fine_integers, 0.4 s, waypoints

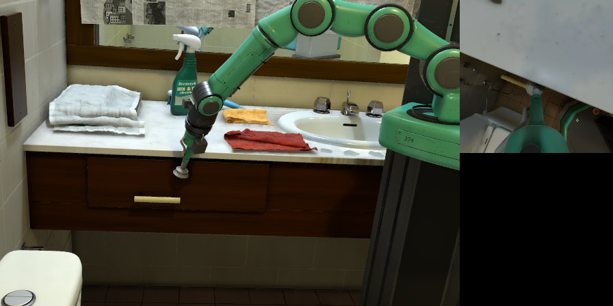R 234 -595 94, -14 -41 -90, -93 36 -2, 40. Camera 1223 301 632, -76 -56 -33, -61 79 7
23419,-59491,9364,15526,-22791,3773,4000

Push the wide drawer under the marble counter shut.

23775,-59304,9776,15513,-22778,3838,4000
